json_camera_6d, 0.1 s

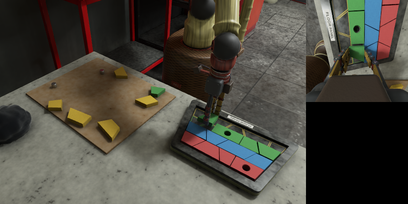R 211 49 932, -2 78 63, -59 50 -64, 50. Base. Camera 709, 2 -77 -64
{"arm": {"position": [0.211, 0.049, 0.932], "rotation": [0.810, 0.384, -0.443, -0.586, 0.500, -0.638], "gripper": 0.050}, "base": [0.000, 0.000, 0.000]}

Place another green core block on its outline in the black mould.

{"arm": {"position": [0.211, 0.054, 0.934], "rotation": [0.810, 0.385, -0.443, -0.586, 0.500, -0.637], "gripper": 0.044}, "base": [0.000, 0.000, 0.000]}
